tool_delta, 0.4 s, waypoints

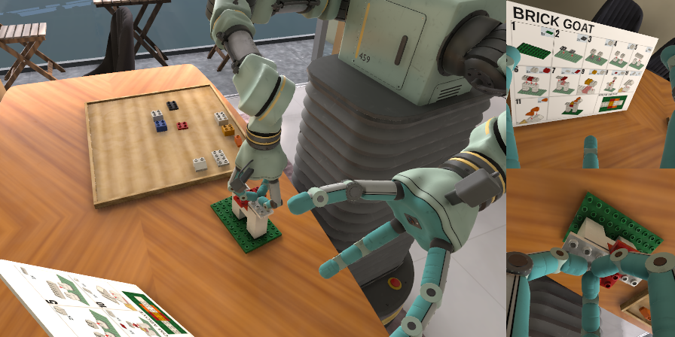R 32 495 481, 0 100 1, -55 0 84, 5, tips 0 -12 131, 8 5 130, -8 5 130. L 100 296 194, -83 39 -41, -54 -76 36, 142, tips 0 82 147, 71 -41 147, -71 -41 147. Base. Camera 1345, 3 65 76, 100 -4 0

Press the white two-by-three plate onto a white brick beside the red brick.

R500500514501501500507t500498502i503502503m497502503 L500500500 B500500500
